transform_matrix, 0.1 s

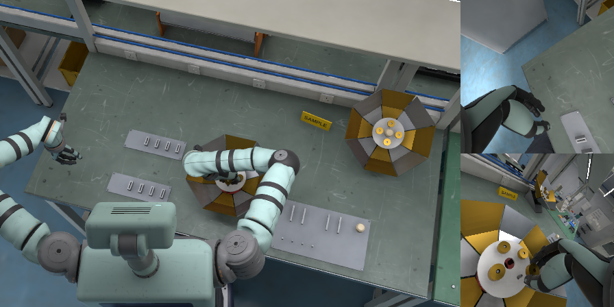R 374 -192 144, -1 -1 -100, -1 -100 1, 18, tips 13 24 104, 20 54 105, 5 55 105. L 428 321 217, -1 -60 -80, 15 -80 59, 16, tips 13 -25 105, 20 -54 105, 6 -54 106. Base. Camera -234 -222 1718, 41 1 -91, 0 -100 -1
right matrix: 1.000 -0.014 -0.009 0.374 -0.014 -1.000 -0.009 -0.192 -0.009 0.009 -1.000 0.144; gripper: 0.018; thumb: 0.013 0.024 0.104; index: 0.020 0.054 0.105; middle: 0.005 0.055 0.105
left matrix: 0.988 0.151 -0.012 0.428 0.114 -0.795 -0.596 0.321 -0.099 0.587 -0.803 0.217; gripper: 0.016; thumb: 0.013 -0.025 0.105; index: 0.020 -0.054 0.105; middle: 0.006 -0.054 0.106
base: 0.000 0.000 0.000

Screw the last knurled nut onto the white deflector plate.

right matrix: 1.000 0.001 -0.005 0.374 0.001 -1.000 -0.002 -0.192 -0.005 0.002 -1.000 0.131; gripper: 0.003; thumb: 0.014 0.036 0.101; index: 0.019 0.049 0.103; middle: 0.005 0.049 0.103
left matrix: 0.988 0.151 -0.012 0.429 0.115 -0.796 -0.594 0.321 -0.099 0.586 -0.804 0.217; gripper: 0.017; index: 0.020 -0.053 0.105
